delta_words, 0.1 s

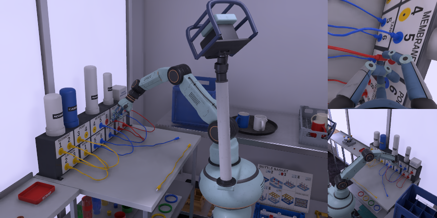R -285 730 1886, -58 78 -23, -75 -40 52, 19, tips 0 28 102, 12 1 145, -12 1 145. Base. Camera 889, 1 33 94, 100 -2 0

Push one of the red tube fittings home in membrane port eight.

R left 7 down 6 away 4 tipaway 0 close 14t500500500i480496489m520497490 B500500500
